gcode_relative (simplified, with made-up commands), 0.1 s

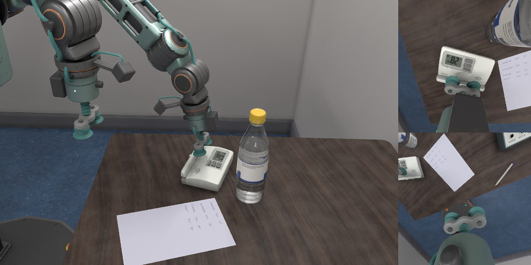R 508 -223 270, 0 0 -100, 0 -100 0, 40. L 670 35 71, 17 -2 -99, -15 -99 -1, 40. Camera 795 -774 643, -14 83 -54, 98 17 1

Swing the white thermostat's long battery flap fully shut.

T2 G91 G1 X-0.5 Y0.5 Z-1.6
